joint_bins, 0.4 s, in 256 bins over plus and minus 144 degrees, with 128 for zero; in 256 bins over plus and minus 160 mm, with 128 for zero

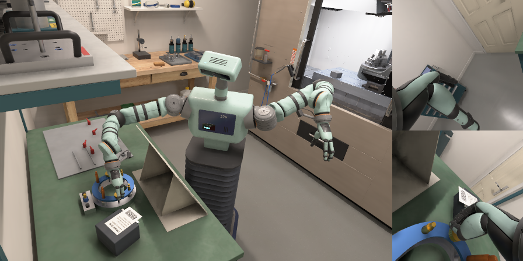R joints 50 72 -36 94 104 -67 10, 561 -313 75, 0 1 -100, 81 58 0, 0, tips 23 42 99, 19 48 104, 5 54 106. L joints 77 141 -50 129 127 -80 67, 330 451 303, 0 0 -100, -91 -42 0, 81, tips 13 10 103, 18 -89 104, 3 -90 105. Torso joints 227. Base. Camera 1303 157 882, -85 -18 -50, -24 97 5

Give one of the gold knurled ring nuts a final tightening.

129 126 129 123 135 124 117 118 126 98 136 130 149 132 129 148 133 128 128 128 128 128 128 128 255 128 128 128 128 128 128 128 128 128 128 128 128 128
